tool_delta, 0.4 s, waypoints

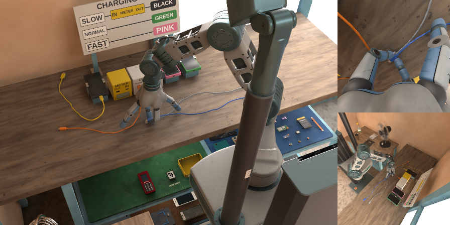R -62 1100 982, -4 100 -2, 42 0 -91, 9, tips 0 -14 157, 112 0 147, 0 14 158, -112 0 147. Base. Camera 1123, 0 74 68, 100 0 0

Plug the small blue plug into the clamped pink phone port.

R499500482500500500491t500503499i500500500m500495498r500500500 B500500500
